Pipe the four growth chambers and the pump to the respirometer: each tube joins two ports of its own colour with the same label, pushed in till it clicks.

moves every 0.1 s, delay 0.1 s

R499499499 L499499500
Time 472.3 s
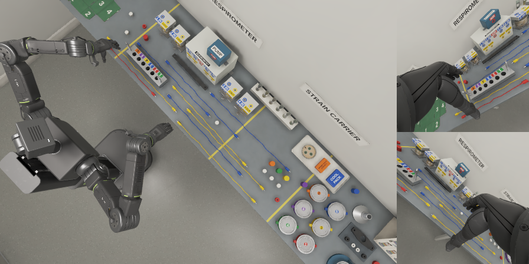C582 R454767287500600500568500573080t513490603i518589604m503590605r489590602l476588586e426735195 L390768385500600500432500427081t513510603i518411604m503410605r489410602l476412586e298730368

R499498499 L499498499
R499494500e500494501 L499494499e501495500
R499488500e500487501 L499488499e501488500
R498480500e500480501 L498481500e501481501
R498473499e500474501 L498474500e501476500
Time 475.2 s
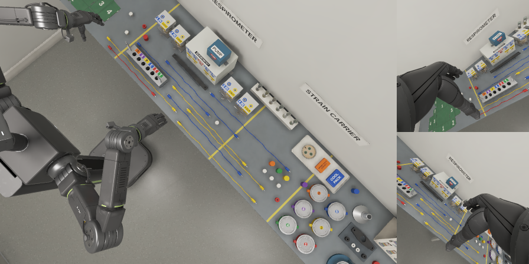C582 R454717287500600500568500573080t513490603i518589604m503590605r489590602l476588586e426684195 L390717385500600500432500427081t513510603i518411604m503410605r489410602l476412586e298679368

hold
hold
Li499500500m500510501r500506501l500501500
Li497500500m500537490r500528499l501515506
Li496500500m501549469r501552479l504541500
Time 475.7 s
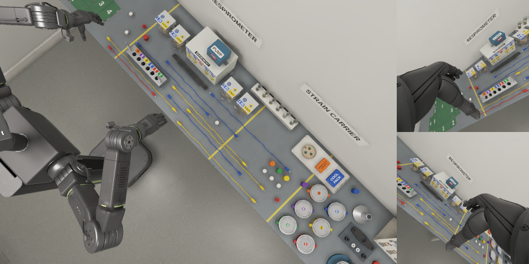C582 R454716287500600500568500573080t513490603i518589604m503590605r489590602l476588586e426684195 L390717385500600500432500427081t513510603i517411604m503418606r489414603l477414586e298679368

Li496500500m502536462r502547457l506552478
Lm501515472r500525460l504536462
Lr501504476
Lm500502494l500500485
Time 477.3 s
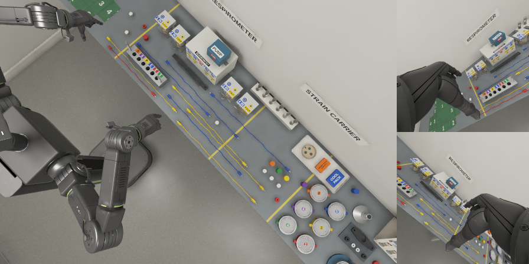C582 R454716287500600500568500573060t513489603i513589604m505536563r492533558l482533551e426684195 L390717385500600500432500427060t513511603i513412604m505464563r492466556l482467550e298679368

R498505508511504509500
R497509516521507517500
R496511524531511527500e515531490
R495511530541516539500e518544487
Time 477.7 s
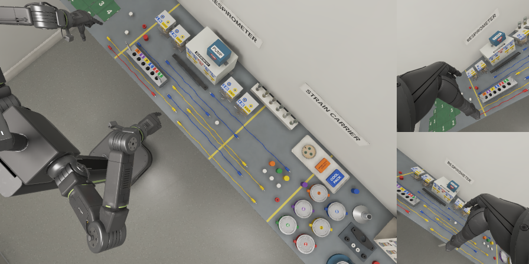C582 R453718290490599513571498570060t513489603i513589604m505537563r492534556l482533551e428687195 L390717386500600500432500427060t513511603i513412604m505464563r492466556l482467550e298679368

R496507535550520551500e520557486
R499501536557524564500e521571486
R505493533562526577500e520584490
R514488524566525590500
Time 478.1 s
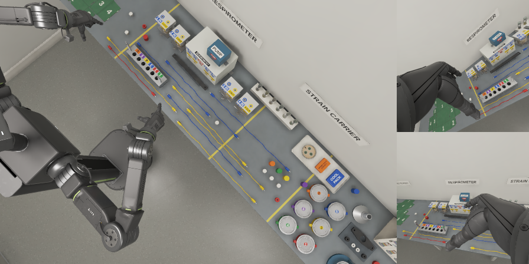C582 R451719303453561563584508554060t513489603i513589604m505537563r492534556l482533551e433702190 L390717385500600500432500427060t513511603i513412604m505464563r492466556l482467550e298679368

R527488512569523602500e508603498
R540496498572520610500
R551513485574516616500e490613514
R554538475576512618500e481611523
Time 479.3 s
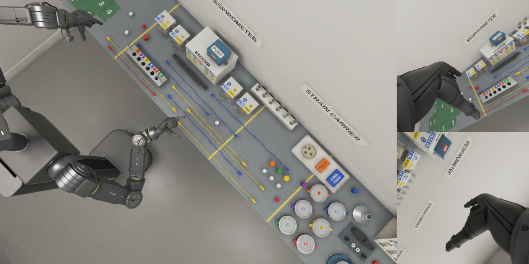C582 R478768292596511476526469591060t513489603i513589604m505537563r492534556l482533551e416787209 L390717386500600500432500427060t513511603i513412604m505464563r492466556l482467550e298679368

R471570499531519538500e468523526
R476548500521515526500e477515519
R484528500513509516500
R491513500
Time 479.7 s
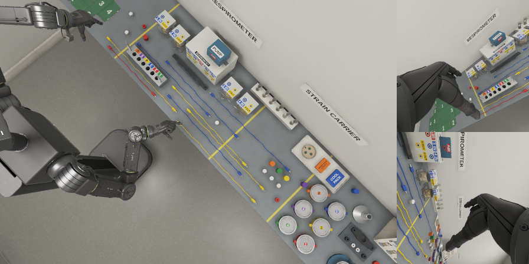C582 R470792292577556470557458570060t513489603i513589604m505537563r492534556l482533551e404796217 L390717386500600500432500427060t513511603i513412604m505464563r492466556l482467550e298679368

hold
hold
hold
hold
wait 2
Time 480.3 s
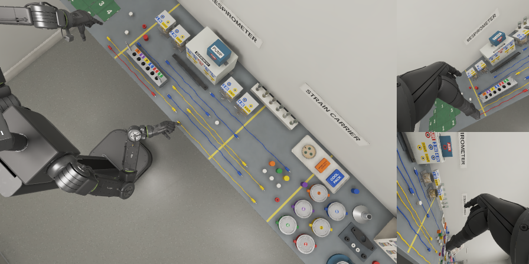C582 R468794292574561471561458567060t513489603i513589604m505537563r492534556l482533551e403797219 L390717386500600500432500427060t513511603i513412604m505464563r492466556l482467550e298679368

R499499498
hold
hold
R499499499
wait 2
R499499499 L500500499
L501502498501501500500
L505507497502504501500e506505504
L509513496504507502500e511510507
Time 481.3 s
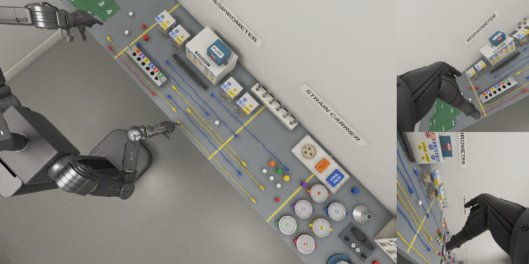C582 R468794292574561471561458567060t513489603i513589604m505537563r492534556l482533551e402797218 L391718385500600500431500427060t513511603i513412604m505464563r492466556l482467550e298679368

L514519494506510504500e516516511
L519525492508513504500e520521514
L524531489510516504500e524527517
L528536486511519503500e527535519
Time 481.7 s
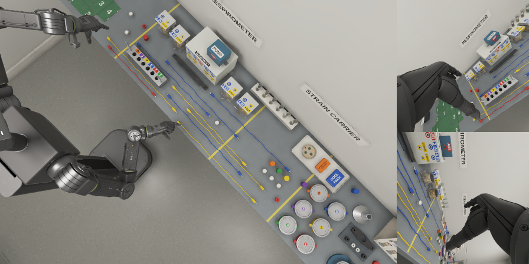C582 R468794292574561471561458567060t513489603i513589604m505537563r492534556l482533551e402797218 L395724384496600507424502435060t513511603i513412604m505464563r492466556l482467550e302682370

L531540482512522502500e529543520
L534542479513524500500e530549519
L536542476514525498500e530557518
L536541474514525495500e528567517
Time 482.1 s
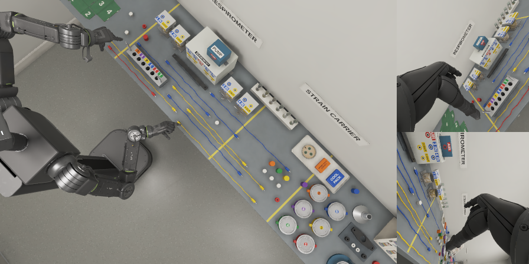C582 R468794292574561471561459567060t513489603i513589604m505537563r492534556l482533551e402797218 L405736379497598521411507455060t513511603i513412604m505464563r492466556l482467550e311694376

L535538472514523492500e526575514
L532535473513521488500e523581509
Re500500501 L527530477513517485500e516586504
L521526484512513483500e511591497
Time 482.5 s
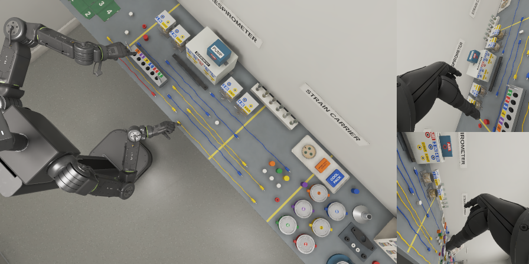C582 R468794292574561471561459567060t513489603i513589604m505537563r492534556l482533551e402797218 L417748372511593534404519480060t513511603i513412604m505464563r492466556l482467550e319715381

L513524493511507482500e503595490
L503524505510499482500e495596483
L491526517509492483500e487594476
L478530527508486485500e479591469
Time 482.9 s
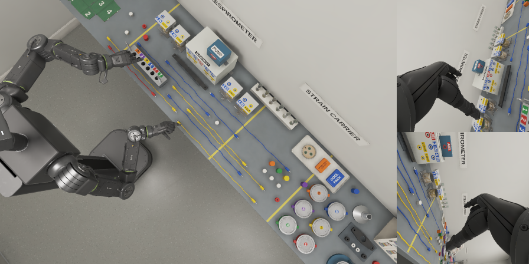C582 R468794291574561471561459567060t513489603i513589604m505537563r492534556l482533551e402797218 L422755370530585543408538491060t513511603i513412604m505464563r492466556l482467550e321743379

L465536536508480489500e471586463
L453541542507476493500e466579457
L441545546508472497500e461570453
L431547546508470500500e458562450
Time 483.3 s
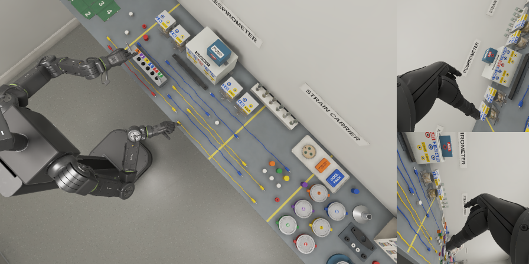C582 R468794291574561471561459567060t513489603i513589604m505537563r492534556l482533551e402797218 L413766381530578555416549477060t513511603i513412604m505464563r492466556l482467550e314770369

L422548543509469504500e456553449
L417546538509469507500e456544449
L414543533509470510500e458535450
L415539526508472512500e460527453
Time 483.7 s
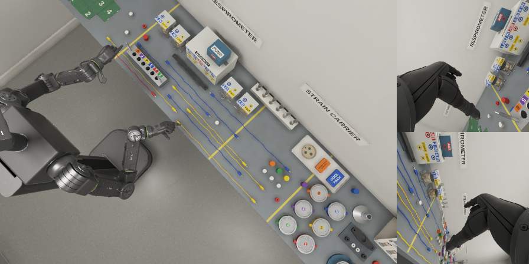C582 R468794291574561471561458567060t513489603i513589604m505537563r492534556l482533551e402797218 L385782396505572569427549453060t513511603i513412604m505464563r492466556l482467550e297791350

L418533520508475513500e464521457
L425527514507478513500e468515462
L434521510506481512500e473510467
L446516506505484510500e478507474
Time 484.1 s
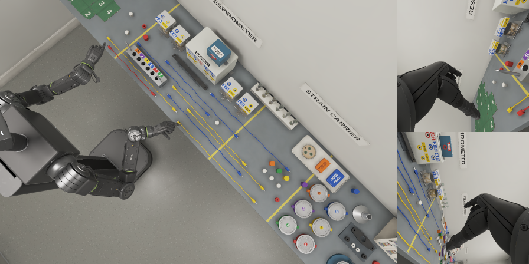C582 R468794291574561471561458567060t513489603i513589604m505537563r492534556l482533551e402797218 L363790402481567572433545441060t513511603i513412604m505464563r492466556l482467550e288795340

L458511503504488508500e484504480
L472507501503492506500e490503487
hold
hold
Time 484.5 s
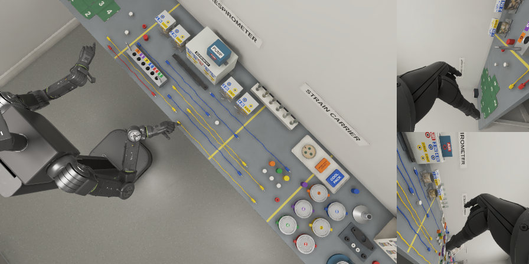C582 R468794292574561471561458567060t513489603i513589604m505537563r492534556l482533551e402797219 L349794403467562571437542434060t513511603i513412604m505464563r492466556l482467550e281797333

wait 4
L499499499
hold
L499498499
hold
L499499499
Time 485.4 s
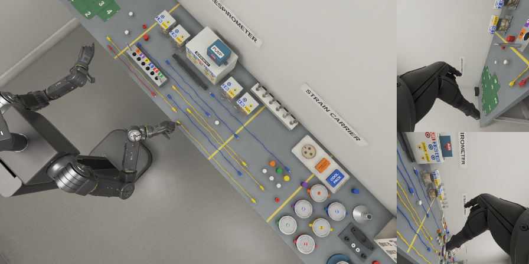C582 R468794292574561471561458567060t513489603i513589604m505537563r492534556l482533551e402797219 L349794403465561571437541434060t513511603i513412604m505464563r492466556l482467550e281797332

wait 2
B502501500
B508504499
B518508497
B529513495
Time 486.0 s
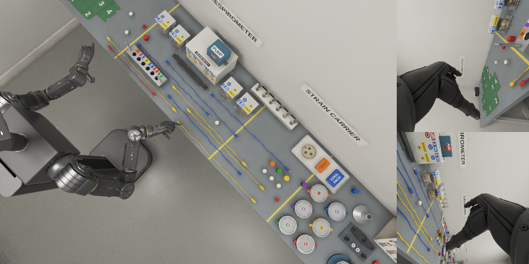C582 R468794292574561471561458567060t513489603i513589604m505537563r492534556l482533551e403797220 L349793404465561571437542434060t513511603i513412604m505464563r492466556l482467550e281797334

B538517494
B546520493
B552523492
B556525491
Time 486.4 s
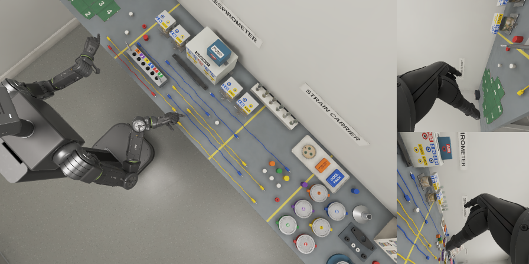C582 R474794305573561469562458566060t513489603i513589604m505537563r492534556l482533551e408797234 L357793419466561572436541435060t513511603i513412604m505464563r492466556l482467550e288797350

B558526490
B559525490
B557525491
B554524492
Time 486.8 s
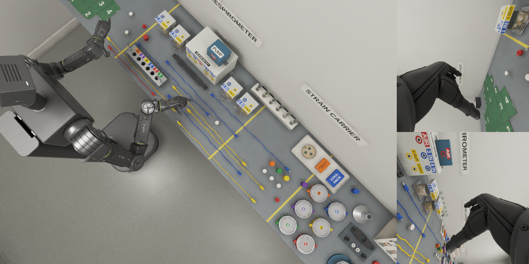C582 R484794327572561467564459565060t513489603i513589604m505537563r492534556l482533551e416797257 L370794444468561573434541437060t513511603i513412604m505464563r492466556l482467550e299797376

B549522492
B542519493
B534515495
B525511496
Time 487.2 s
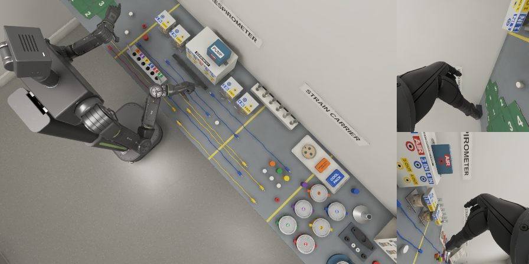C582 R494794347571561465566459563060t513489603i513589604m505537563r492534556l482533551e424797279 L383794466470561573433541438060t513511603i513412604m505464563r492466556l482467550e311797402

B514506497
hold
hold
hold
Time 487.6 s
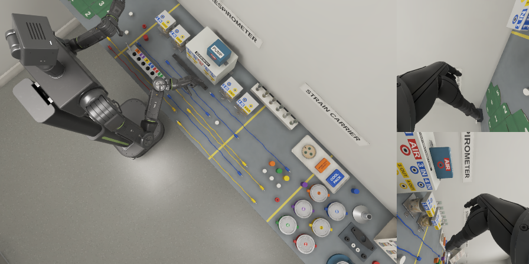C582 R497794351571561465566459563060t513489603i513589604m505537563r492534556l482533551e425797282 L386794471471561574432541439060t513511603i513412604m505464563r492466556l482467550e313797405

hold
L501501502
hold
hold
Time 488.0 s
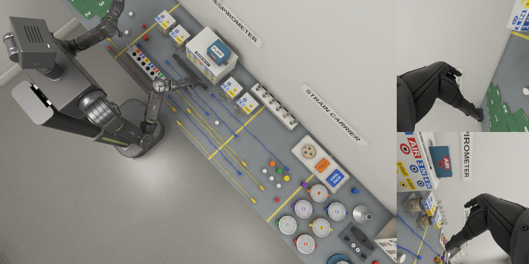C582 R497794350571561465566458562060t513489603i513589604m505537563r492534556l482533551e426797283 L386794470471561574432541439060t513511603i513412604m505464563r492466556l482467550e313797405

hold
R499507493501497500500t500502500i500499500e491501492 L494507500501502500500t500498501i500502501e494501492
R499517487502494500500t500507501i500493501e482500482 L490518503501504500500t500493501i500507501e486502484
R498533478503490500500t500512501i500488501e475495463 L482535506501507500500t500488501i500512501e472498481
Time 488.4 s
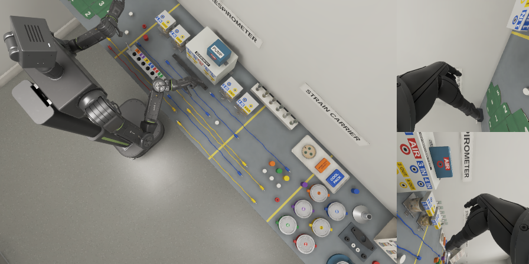C582 R497794350571561465566458563059t513490603i513588604m505537563r492534556l482533551e425797282 L386794471471561574432541439060t513510603i513413604m505464563r492466556l482467550e313797405

R495545471504487500500t500515501i500485501 L475547507501509500500t500488501i500512500e461492484
R488554467503486500500t500513500i500486500 L470553504500509501500i500511500
R481558468502487500500t500512500i500487500 L468553500498508503500t500496499i500511500
R471558474499492501500t500513500i500488500 L469547494496505505500t500497498i500512500
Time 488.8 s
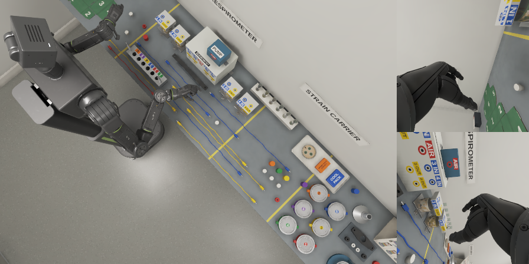C582 R496806343575562476558456569035t513506605i513572605m505537563r492534556l482533551e417795269 L380806473477560577427542445038t513496606i513428605m505464563r492466556l482467550e303796400

R462556482496497501500t500512500i500489500 L471540488493501508500t500492499i500511500
R452550491492503502500t500509500i500495500 L472531480491497510500t500490500i500506500
R446545497489507503500t500502500i500496500 L473526475489494512500t500489500i500505500
R445538502486510506500i500499500e461511522 L472524472488492514500t500489500
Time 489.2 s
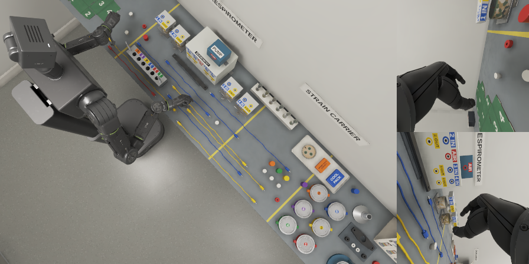C582 R486824336576562479554458573015t513520605i513559605m505537563r492534556l482533551e405793263 L371820470475562574423533446025t513489605i513440606m505464563r492466556l482467550e294793396

R448532505484511509500t501510497i501488497m500500499r500500499l501500499e467511526 L471526471488491514500t500495499i501509498m500500499
R455526506484511513500t500502500i499499500m501500500e479510525 L469530473489492514500t502478494i504524491m500500498r500500498l500500498
R463523506484510516500t500509498i500492498m500500499e485510526 L469535477490494512500t499498500i499499500m500499500r500499500l500499500
R471524505486508517500t499497501i499505501m500500501e491509525 L470542481491495511500t500490498i499505499m500500499r500500499l500500499
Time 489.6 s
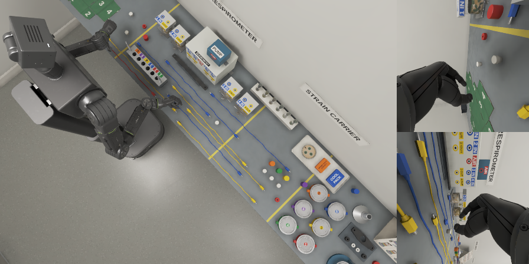C582 R469835337568563461565474572006t513525603i514552604m505537562r492534555l482533550e393796270 L361828461460566563425515436005t513476603i515453603m505464562r492466555l482467550e292793391

R478526505488506516500 L473546485492497508500t499508503i496487504m500500501r500500501l500500501
R486526503491504512500r500500501 L481541490495498506500
R493523502495502508500 L488532494t500507501
R497515500 L495519497
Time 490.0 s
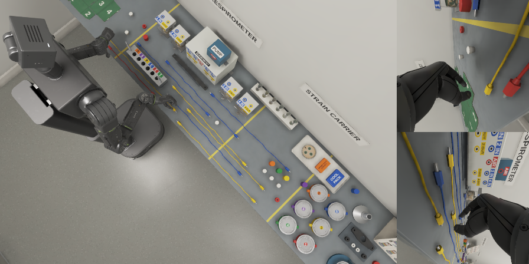C582 R461843338554566448573495569010t512523604i513556605m505537563r492534555l482533550e391799277 L352841456451567556426502432008t513476604i513447605m505464562r492466555l482467550e290792387

hold
R500503499 L500503499
L500501499
hold
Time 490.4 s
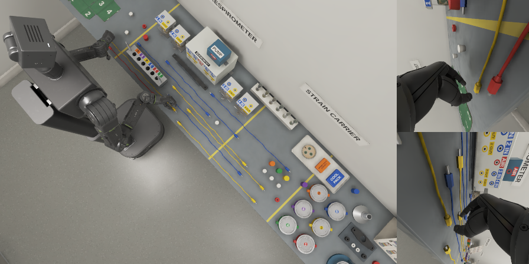C582 R460847338551567446573500568011t512522604i513556605m505537563r492534556l482533550e391800279 L351846455450567555427501432012t513478604i513444606m505464562r492466555l482467550e291793386

hold
hold
hold
hold
R501500500
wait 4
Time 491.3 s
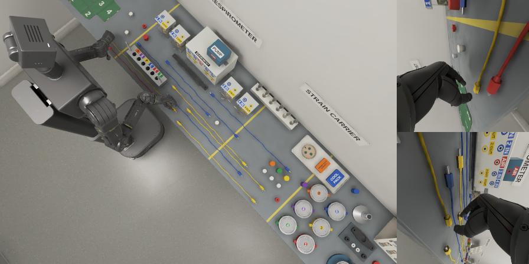C582 R461847338551567446573499568011t512522604i513556605m505537563r492534556l482533550e391800279 L351846455450567555427501432012t513478604i513444606m505464562r492466555l482467550e291793386

R499506499 L500505500499500500500e501500504
R499511498 L500511500e503502504
R499516498499501500500 L501517501e506503503
R499518499e508502502 L501519500
R500516499e512501500 L500517500
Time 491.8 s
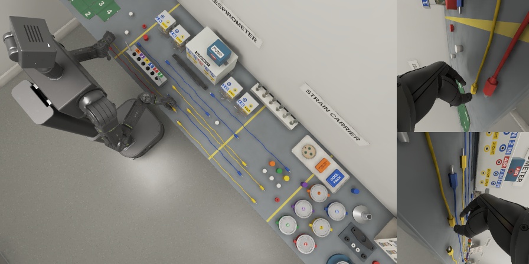C582 R460849337551567446573500568011t512522604i513556605m505537563r492534556l482533550e391800279 L351849455450567554427500432012t513478604i513444606m505464562r492466555l482467550e291793387

R500513499e514501498 L500513500
hold
hold
hold
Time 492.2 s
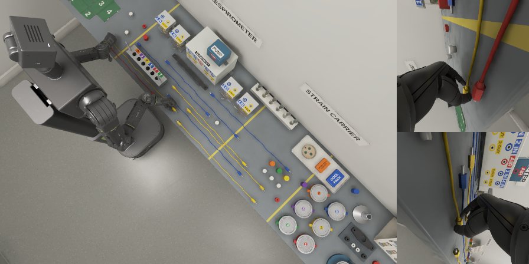C582 R460854337551566445574500568011t512522604i513556605m505537563r492534556l482533550e395800279 L351854456450567554427500432012t513478604i513444606m505464562r492466555l482467550e293794387

Rt501503500i500498500 Lt500498501i500504500
Rt501505500i500496500 Lt501496501i501506500
Lt501495500i501507500
Rt501505500i501495500 Lt501493499i501508499
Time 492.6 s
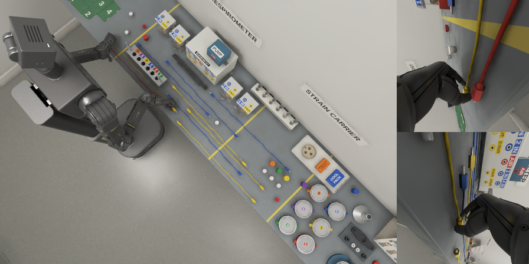C582 R460854337551566445574500568009t512524604i512556605m505537563r492534556l482533550e395800279 L351854455450567555427500432011t512477605i512445606m505464562r492466555l482467550e293794387

Rt501505500i501494500 Lt500494499i501509499
Ri501494500 Lt500499500
Rt501502500i501496500 Lt501496499i502509497
Rt501505499i501493498m500500499r500500499 Lt501491497i502513495m500500498r500500498l501500498
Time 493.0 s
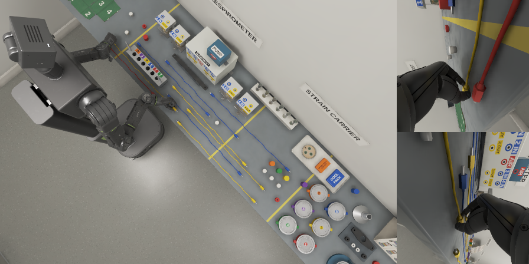C582 R460854338551566445574500568004t512528605i512554606m505537563r492534556l482533550e395800279 L352854456450567555427501432005t512474605i513448607m505464562r492466555l482467550e293794387

Rt501509497i502488496m500500497r500500497l500500498 Lt502487496i503515494m500500497
Rt502512496i503485495 Lr500500497
Rm500500497l500500498 Lt501488496m500500497l501500498
Rt501512496i502486495m500500497r500500498l501500498 Lr500500498
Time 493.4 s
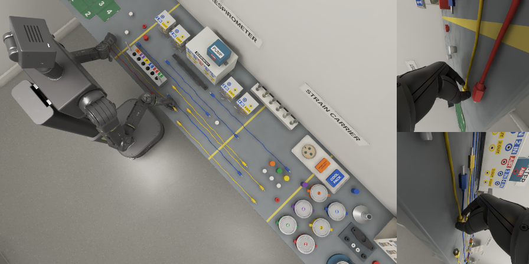C582 R461854338551566445574500568002t512530604i513553606m505537561r492534554l482533548e395800279 L352854456450567555427500432004t513473604i513451606m505463560r492466553l482467548e293794387

Rr500500498 L499501499m500500497r500500498l500500498
R499497499m500500497r500500498l500500498 L499496498
R499489499500499500500 L498489498499499500500m500500497r500500498l500500498
R499474499500498498500m500500497r500500498l500500498 L497475496497499498500
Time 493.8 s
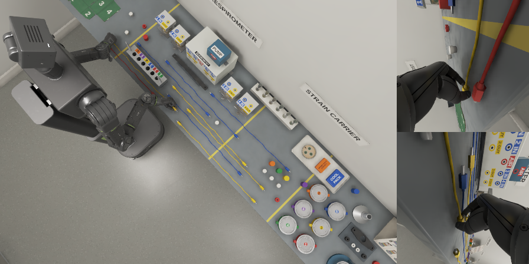C582 R460854337551566445574500568002t512530604i513552605m505537557r492534551l483533546e395800279 L351853456450567555427500432003t513473604i514451606m505463557r492466551l482467546e293794387

R498458498499497496500t501508497i502491497r500500498 L496462494495499496500t501491497i501509497m500500498r500500498l500499498
R497444497498495491500t501505499i501494499r500501498l500501499e485493487 L494454490490498492500t501494499i500506499m500499498r500499499
R496435496496493488500t500507498i501493498e483491484 L492452487486497489500i500506498m500499500
R497432496495491484500t500509498i501491498l500501500e481491484 L491455485483497486500t501492498i501508497r500498500l500499500
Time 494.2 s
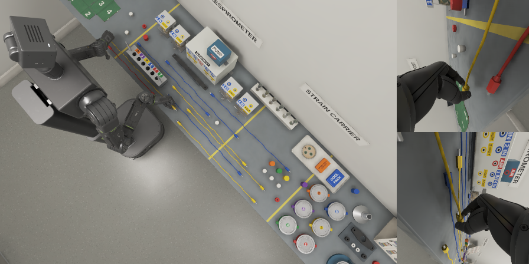C582 R460843337555564446572498570003t513529605i513552605m505537555r492534549l482533544e394799276 L350844454452572550428500431004t513473604i514450606m505463554r492466549l482466544e288791387

R498435496495490483500t500510497i501490497m500501499r499501499e481491485 L491460484482497485500t500491497i501510497r500499499
R499447497495491485500t501512496i502489497l500501499e485492488 L493469487484497487500t500489497m500500499
R500461498496493488500t501513496i502488496 L496478490488498490500t500488496i502511496r499499499l500499499
R500477499i502487496m500500499r500501499 L498487494492499493500t500487496i502513495
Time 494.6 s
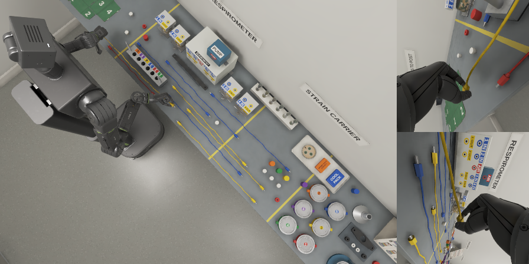C582 R460823337569552450563490577002t513529605i513552606m506538554r491535548l482534544e388796271 L348832449462586535430498429004t513473604i513451606m505462554r492465548l482465544e280785388

Rt500511496i501489496 Lt500491497i502509497r500499499
Rt500507498i501493498 Lt500494498i501505498l500501500
R500498499t500506498i501494498m500500501r500500501l500500501 Lm500500501r500501501l501501501
Rm500500502 Lm500501502r500501502
